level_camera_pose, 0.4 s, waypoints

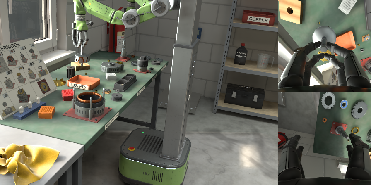R -44 371 2397, 0 100 0, -8 0 -100, 126, tips 18 -74 147, 18 74 147, -18 74 147, -18 -74 147. L -317 409 1781, 1 100 1, 70 0 -72, 9, tips 18 10 145, 18 -15 147, -18 -5 145, -18 4 145. Base. Camera 614, 3 36 93, 100 -8 0
R489593849500600500492500400126t500500500i500500500m500500500r500500500 L421602695501600501570500428009t500500500i500500500m500500500r500500500 B500500500

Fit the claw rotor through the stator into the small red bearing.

R489593850500600500492500400126 L421601696501600501570500428000t500472482i500541472m500538470r500462470 B427591499
